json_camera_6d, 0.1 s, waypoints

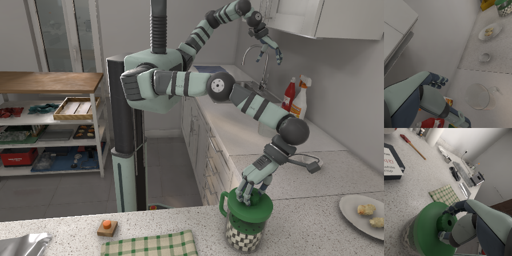R 163 184 650, -5 90 44, -92 13 -37, 32, tips 6 20 103, 22 62 105, 6 68 104, -8 36 47. L 361 -314 1167, -6 89 45, -95 -19 25, 81, tips 13 10 103, 18 -89 104, 3 -89 105, -11 -90 102. Base. Camera 604, 6 -89 -45
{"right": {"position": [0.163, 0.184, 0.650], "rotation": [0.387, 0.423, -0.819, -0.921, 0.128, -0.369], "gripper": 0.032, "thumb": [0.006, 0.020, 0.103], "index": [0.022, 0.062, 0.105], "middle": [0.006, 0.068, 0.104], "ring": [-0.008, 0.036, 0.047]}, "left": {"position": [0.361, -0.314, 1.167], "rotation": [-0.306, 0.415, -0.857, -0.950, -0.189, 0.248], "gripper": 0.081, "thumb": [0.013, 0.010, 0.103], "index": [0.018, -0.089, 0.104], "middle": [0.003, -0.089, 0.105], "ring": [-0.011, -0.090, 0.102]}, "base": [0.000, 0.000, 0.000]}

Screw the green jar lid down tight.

{"right": {"position": [0.163, 0.186, 0.651], "rotation": [0.506, 0.402, -0.763, -0.861, 0.192, -0.470], "gripper": 0.018, "thumb": [0.016, 0.050, 0.092], "index": [0.018, 0.045, 0.101], "middle": [0.004, 0.052, 0.101], "ring": [-0.008, 0.034, 0.048]}, "left": {"position": [0.362, -0.313, 1.167], "rotation": [-0.306, 0.415, -0.857, -0.950, -0.190, 0.248], "gripper": 0.081, "thumb": [0.013, 0.010, 0.103], "index": [0.018, -0.089, 0.104], "middle": [0.003, -0.089, 0.105], "ring": [-0.011, -0.090, 0.102]}, "base": [0.000, 0.000, 0.000]}
